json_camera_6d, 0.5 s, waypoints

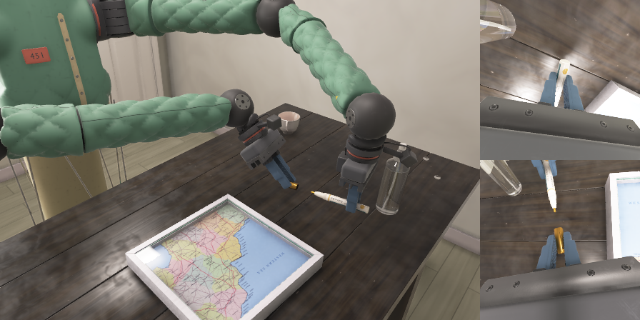R 111 48 890, 59 80 7, -52 45 -72, 14. L 245 94 823, 0 85 53, -53 45 -72, 14. Camera 1494, 0 -85 -53
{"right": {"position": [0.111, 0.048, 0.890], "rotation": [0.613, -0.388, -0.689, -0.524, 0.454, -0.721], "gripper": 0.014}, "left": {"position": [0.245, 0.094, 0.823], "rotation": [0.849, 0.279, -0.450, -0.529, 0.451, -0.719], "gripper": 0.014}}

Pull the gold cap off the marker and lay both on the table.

{"right": {"position": [0.111, 0.058, 0.896], "rotation": [0.613, -0.388, -0.689, -0.524, 0.454, -0.721], "gripper": 0.000}, "left": {"position": [0.246, 0.104, 0.829], "rotation": [0.849, 0.278, -0.449, -0.528, 0.451, -0.719], "gripper": 0.000}}
